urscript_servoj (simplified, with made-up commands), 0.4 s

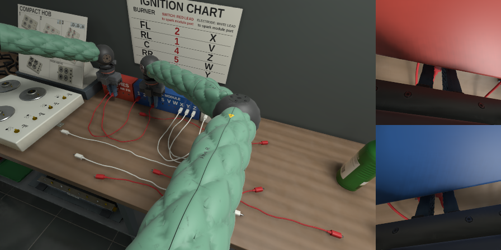R joints 83 13 -95 67 -95 80 -123, 937 57 56, 1 0 -100, -4 -100 0, 14. L joints 96 36 -117 75 100 -67 34, 945 286 57, 1 -1 -100, -4 -100 1, 14. Torso joints 842. Base. Camera 231 -292 663, 71 16 -69, 29 -96 7
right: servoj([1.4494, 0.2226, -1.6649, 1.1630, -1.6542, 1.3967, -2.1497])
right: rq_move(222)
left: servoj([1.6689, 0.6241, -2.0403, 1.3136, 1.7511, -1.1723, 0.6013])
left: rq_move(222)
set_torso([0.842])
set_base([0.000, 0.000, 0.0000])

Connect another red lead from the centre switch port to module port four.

right: servoj([1.4452, 0.2187, -1.6665, 1.1537, -1.6553, 1.3949, -2.1546])
right: rq_move(255)
left: servoj([1.6624, 0.6216, -2.0398, 1.3062, 1.7479, -1.1684, 0.5992])
left: rq_move(255)
set_base([0.000, 0.000, 0.0001])
